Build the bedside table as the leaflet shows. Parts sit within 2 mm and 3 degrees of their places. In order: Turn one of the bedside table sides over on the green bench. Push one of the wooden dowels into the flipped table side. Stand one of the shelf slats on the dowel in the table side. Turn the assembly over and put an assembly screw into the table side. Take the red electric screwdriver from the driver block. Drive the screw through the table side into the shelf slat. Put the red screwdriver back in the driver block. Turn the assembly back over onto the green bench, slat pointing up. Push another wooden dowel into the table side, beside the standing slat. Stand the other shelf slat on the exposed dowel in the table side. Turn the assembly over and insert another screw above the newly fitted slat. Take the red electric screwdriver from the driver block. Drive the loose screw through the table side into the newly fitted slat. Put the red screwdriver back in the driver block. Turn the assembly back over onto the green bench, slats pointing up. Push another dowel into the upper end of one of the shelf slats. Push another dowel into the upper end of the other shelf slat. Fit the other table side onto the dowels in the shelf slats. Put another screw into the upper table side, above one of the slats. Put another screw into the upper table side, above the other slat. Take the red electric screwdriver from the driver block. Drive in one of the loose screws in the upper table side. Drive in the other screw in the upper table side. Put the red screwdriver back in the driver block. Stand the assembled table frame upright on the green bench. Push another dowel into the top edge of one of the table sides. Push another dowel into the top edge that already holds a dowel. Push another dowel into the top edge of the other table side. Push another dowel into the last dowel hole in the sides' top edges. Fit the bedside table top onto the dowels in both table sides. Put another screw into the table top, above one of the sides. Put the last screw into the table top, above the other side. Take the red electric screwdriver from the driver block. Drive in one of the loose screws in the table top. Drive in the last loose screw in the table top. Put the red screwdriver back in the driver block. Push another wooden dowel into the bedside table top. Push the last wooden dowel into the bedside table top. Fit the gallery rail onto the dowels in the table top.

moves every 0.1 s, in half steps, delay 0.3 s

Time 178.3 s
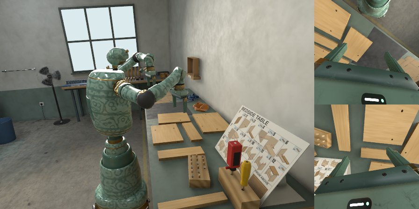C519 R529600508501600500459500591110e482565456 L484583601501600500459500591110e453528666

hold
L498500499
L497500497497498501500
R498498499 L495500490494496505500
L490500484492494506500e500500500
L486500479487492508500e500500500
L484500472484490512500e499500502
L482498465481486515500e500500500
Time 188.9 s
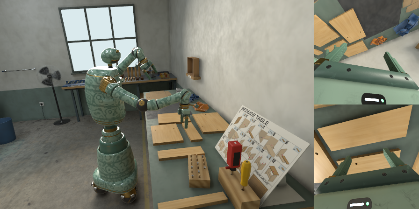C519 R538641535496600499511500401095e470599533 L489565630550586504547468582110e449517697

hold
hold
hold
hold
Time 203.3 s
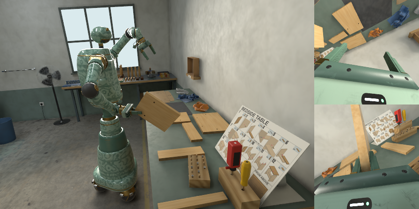C519 R469610530596500472473531409018e399558498 L488525632550586503549468581110e438473698

R500514485533492489500
R500516485533490487500
R500518487535490488500
R500520487535492490500
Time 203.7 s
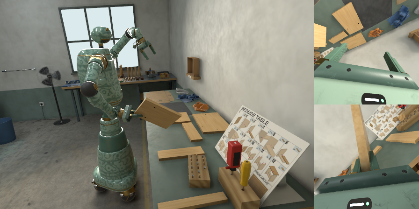C519 R469613527598501480483556419018e398556497 L488525632550586503549468581110e438473698

R499524489534492492500
R500528492534492492500
R500532492534492492500
R500532492534492492500
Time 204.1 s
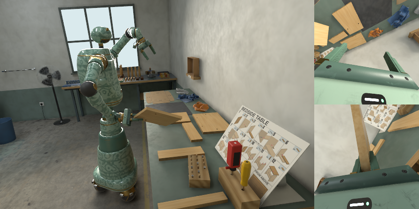C519 R469618524599500487491574433018e397556497 L488525632550586503549468581110e438473698

R498534493536490492500
R499538496535490494500
R499540497535492496500
R499542497537492497500
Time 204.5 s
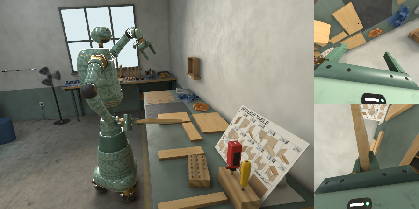C519 R470627522600500496498591458018e396562500 L488525632550586503549468581110e438473698

R500548500537492497500
R499554502532492497500
R497552501522496496500
R497548501510500495500
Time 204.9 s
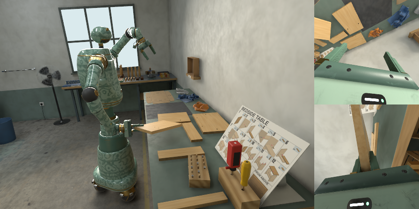C519 R470637521600500505500599485018e396570504 L488525632550586503549468581110e438473698

R499544502
R499538502
R499526502
R499514502504498499532
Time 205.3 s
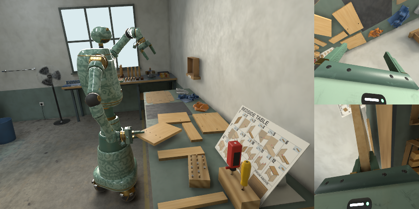C519 R470650521600500508500600499018e397581513 L488525632550586503549468581110e438473698

R500504500502498501500
hold
hold
hold
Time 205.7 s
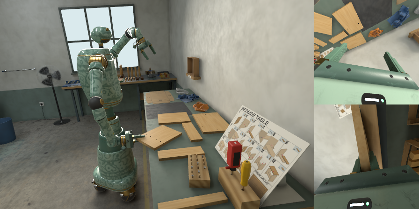C519 R470655522600500509500600501027e397585517 L488525632550586503549468581110e438473698

hold
R479500500 L501518496506514500500
R457500497 L505540491512528502460
R439498494 L511558487518542502460
R427498494 L513570485524550503460
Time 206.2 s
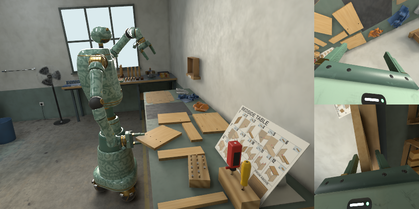C519 R469655522600500509500600500050e396585517 L488525632550586503550468580110e439474698

R420498494 L512578483524554503460
R422496488500504500500e466494494 L512578483525554501460
R425498466500518500500e465496499 L511578485525554501485
R429500444500532500500 L511578485523554501500
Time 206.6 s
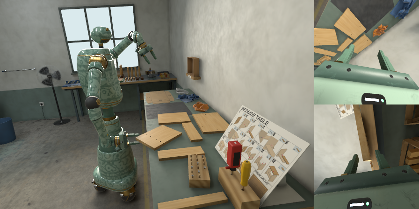C519 R457655520600500509500600500050e391583516 L490537629549587501571460558064e445482698

R441500442501534498500 L509580484523554501500
R454498452501530498500 L507580485523554501500
R475500473500518500500 L509580486523554501500
R492500491 L509578486523556501500
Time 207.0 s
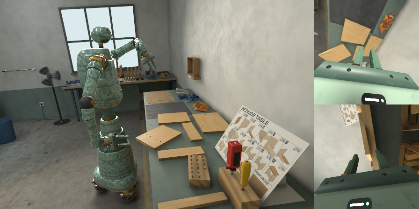C519 R441655513600501496499600500050e383582515 L493554625547588498587454517019e453496696

L506580487523556499500
L505580489522554496500
L504580489521554498500
L504580489523556499500
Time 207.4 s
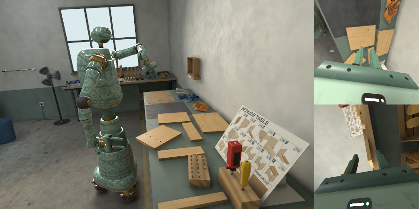C519 R435655507598500482500600501050e378582516 L496574622544590495584457467019e459514694

L504580489524556497500
L502580488522556496500
L501580490520554496500
L501580490521554494500
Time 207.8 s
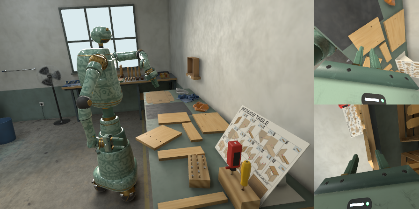C519 R435655507598500482500600501050e378582516 L497593619542591493562466429019e460528691

L500578492521556494500
L500578492523556495500
L499578491521556494500
L499576491519554493500
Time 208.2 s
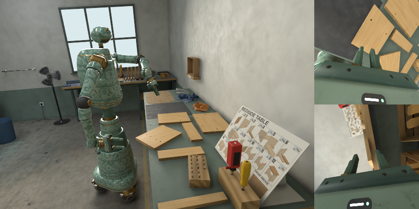C519 R435655507598500482500600501050e378582516 L497611617541591491526479406019e459539688

L500564494517546493500
L499548496514536494500
L499526497508520496500
hold
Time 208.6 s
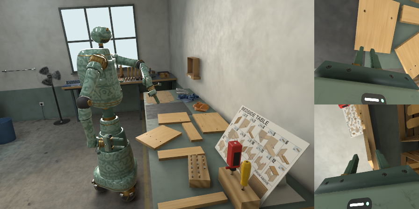C519 R435655507598500482500600501050e378582516 L497628615540591489485495401019e457549683

hold
hold
hold
hold
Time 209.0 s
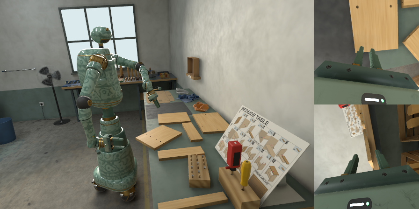C519 R435655507598500483500600501050e378582516 L497633615541590489473500404019e456551682

B501498500
B502494499
B503489497
B505484496
B506479495
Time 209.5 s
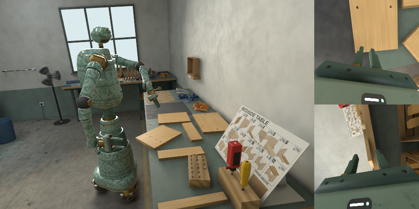C519 R435655506598500482500600500050e379582515 L498632614541590488473500404019e457551681

B507475495
B508471494
B510467493
B511464492
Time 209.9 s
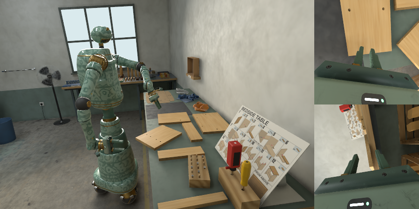C519 R436655498598500481500600501050e380582510 L500633605541590488472500404019e459551675

B512460491
B512457490
B513453489
B514450489
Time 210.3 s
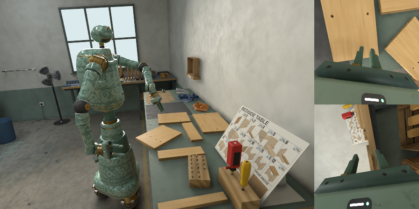C519 R439655480598500479500600501050e383582492 L506633585541590487469500405019e467551655

B515448489
B516446488
B517444487
B517444487
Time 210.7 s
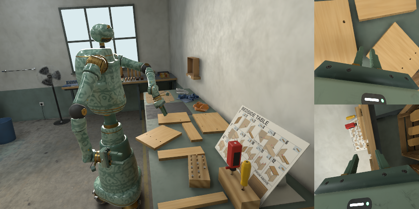C519 R442655457597500475500600501050e387582471 L512633560540590486466500406019e476551631

B517442487
B517441487
B517440487
B517441487
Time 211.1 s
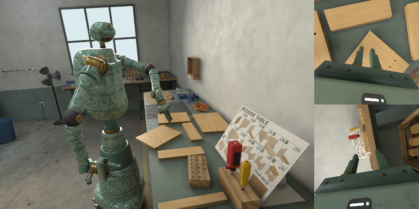C519 R445655431596500472500600501050e390582447 L519633531540590484463500407019e485551603

B517441487
B517442487
B516442487
B516444488
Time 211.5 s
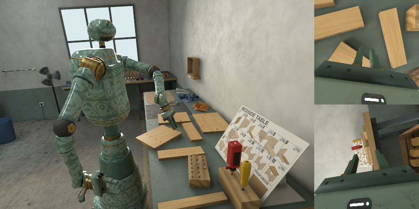C519 R446655403595500468500600501050e392582421 L525633500539590483459500409019e494551573

B516446488
B515448488
B514450489
B514454490
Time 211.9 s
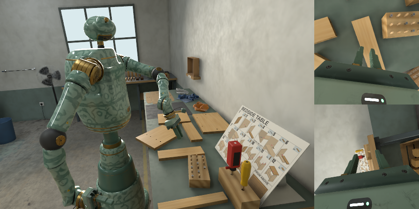C519 R447655376593500464500600501050e393582397 L529633471538590481456500410019e501551545

B513457491
B512460491
B510463492
B509467492
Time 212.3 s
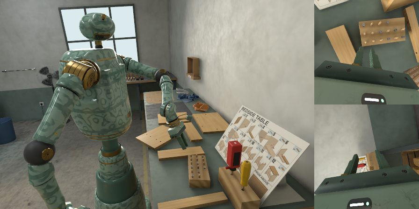C519 R447655354592500461500600501050e394582376 L531633446538590480453500412019e506551521

B509471494
B508476495
B506480496
B504484496
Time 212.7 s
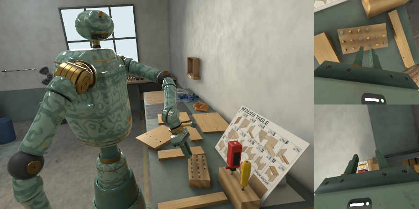C519 R446655338591500459500600501050e393582362 L532632428537590479451500413019e509551504

B503489497
B502494498
hold
hold
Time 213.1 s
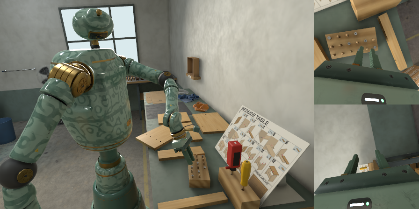C519 R445655331591500458500600501050e393582355 L533633419537590479450500414019e510551496

hold
hold
hold
hold
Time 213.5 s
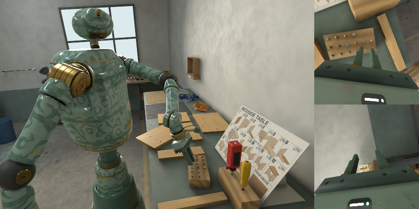C519 R445655331591500458500600501050e393582354 L533632419537590479450500414019e510551495

hold
hold
hold
hold
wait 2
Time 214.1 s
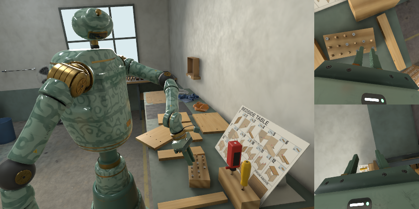C519 R445655330591500458500600501050e393582354 L533633419537590479450500414019e510551495

L505526497501500498500
L509550497503500499500
L507550498
L501536498
L499520502
hold
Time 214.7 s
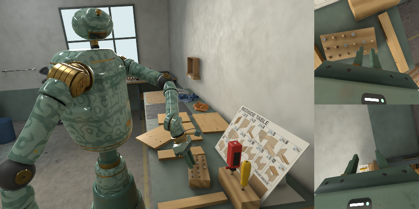C519 R445655330591500458500600501050e393582354 L534638419537590479450501414019e508554493

hold
L498498499500500500481
hold
hold
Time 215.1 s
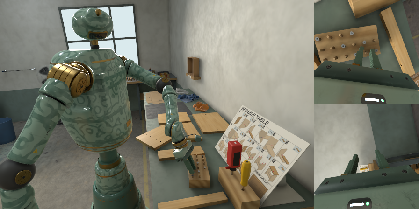C519 R445655330591500458500600501050e393582354 L535643419537591480450501414019e506558492

hold
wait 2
L500484500
L499466502
L497440510499494502500
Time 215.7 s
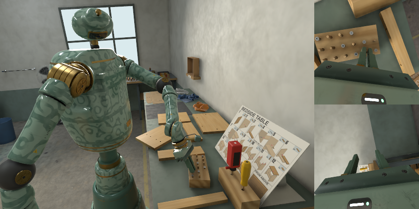C519 R445655330591500458500600501050e393582354 L534643418537591480450501414006e506558492

L492426525499484504500
L482446551495464509500
L470478576492448512500e523476553
L462500589493440515500
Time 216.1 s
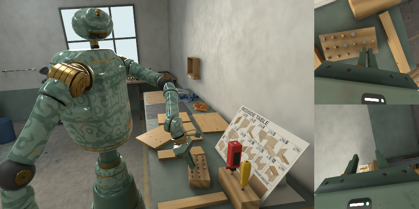C519 R445655330591500458500600501050e393582354 L534633420538591480452501412006e511550496

L461510592495436515500
L461516592495436515500
L459518592496436513500
L459520592496434511500
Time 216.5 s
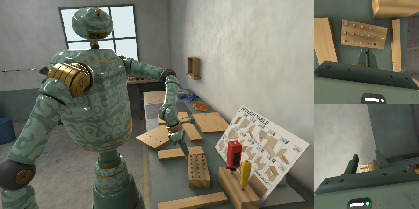C519 R445655330591500458500600501050e393582354 L527629436536593489489492401006e515547508

L456518593498434512500
L454518593500436513500
L455516591503436511500
L454516588503434509500
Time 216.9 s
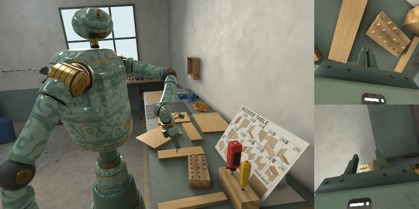C519 R445655330591500458500600501050e393582354 L519632455530595500537489408006e515549520

L452514588506434508500
L452512588506436508500
L450510587508436509500
L448508584510436507500
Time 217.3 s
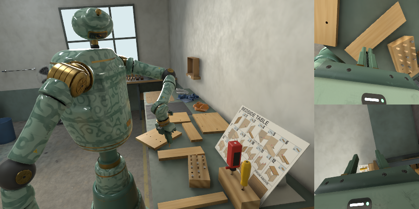C519 R445655330591500458500600501050e393582354 L510635472521597511572492431006e515550528

L449506583513436506500
L450506581513436506500
L450506579515438505500
L449508576518440503500
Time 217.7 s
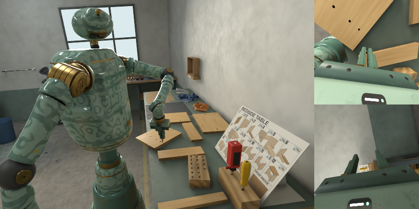C519 R445655330591500458500600501050e393582354 L498637492506597524597499477006e513550541

L450508572518442503500
L456508562516448503500
L465508546514460502500e478514537
L482504524508478500500e482516526
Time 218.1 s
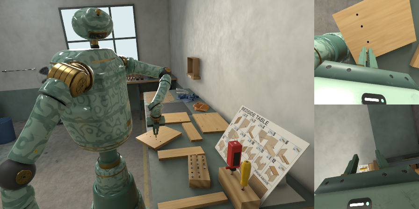C519 R445655330591500458500600501050e393582354 L489639507492594533598502518006e510550548

Le493508510
L500500500
hold
hold
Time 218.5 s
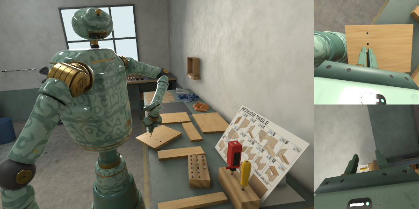C519 R445655331591500458500600501050e393582354 L481640517480591537588500547006e506553556

hold
hold
hold
hold
L496504511
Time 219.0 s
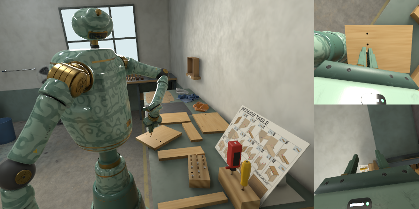C519 R445655330591500458500600501050e393582354 L481640517481591538589500547006e506553556

L493510523
L489514528
L489518528
L494518519
L498518508
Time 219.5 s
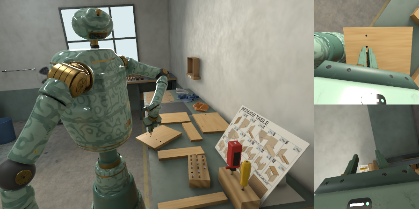C519 R445655330591500458500600501050e393582354 L480642521480591537588500547006e504553559

L500516500
L501514498
L500510500
L500508500
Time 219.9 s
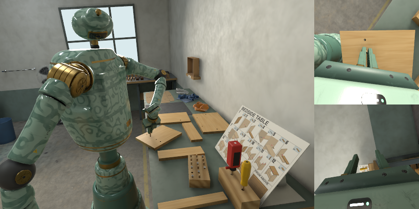C519 R445655330591500458500600501050e393582354 L479646524480591538589500547006e502555560

hold
hold
hold
L500502500
